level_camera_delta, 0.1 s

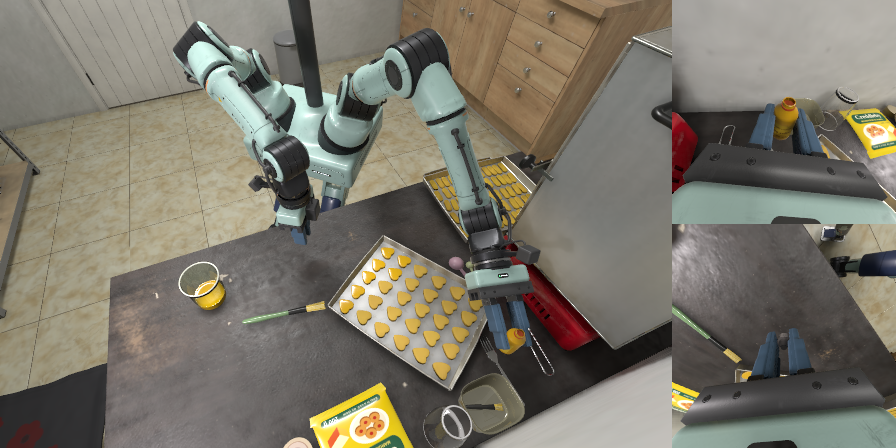R -90 612 448, 2 100 -1, 23 0 97, 17. L 290 578 195, 12 37 -92, -99 0 -13, 28. Camera 693, -2 79 62, 100 2 0

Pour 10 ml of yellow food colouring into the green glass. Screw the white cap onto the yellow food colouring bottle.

R463489498499493497483 L434482515500524500472
